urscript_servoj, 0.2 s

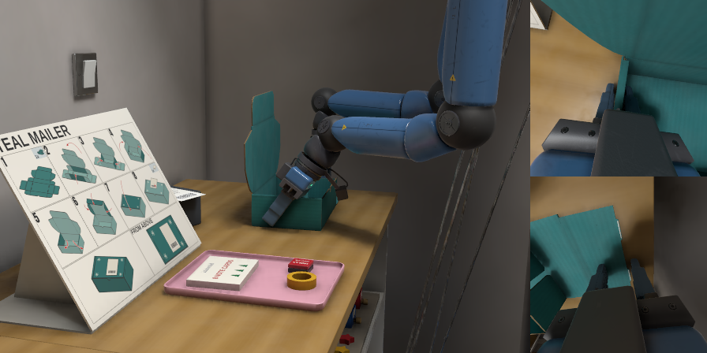R joints 16 0 92 3 -92 -15, 422 -299 14, 1 5 -100, 0 -100 -5, 42. L joints -36 -6 92 -29 -64 43, 459 62 23, 57 13 -82, 4 -99 -13, 18. Torso joints 782. Camera 84 1412 401, 27 -94 -20, -96 -28 0
servoj([0.2720, 0.0010, 1.5986, 0.0521, -1.6108, -0.2650]) # right
rq_move(141) # right
servoj([-0.6213, -0.1060, 1.6128, -0.4994, -1.1195, 0.7529]) # left
rq_move(206) # left
set_torso([0.782])

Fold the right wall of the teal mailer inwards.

servoj([0.2665, 0.0518, 1.5386, 0.0589, -1.6097, -0.3119]) # right
servoj([-0.6314, -0.1059, 1.5765, -0.5512, -1.0952, 0.7834]) # left
rq_move(220) # left
set_torso([0.781])
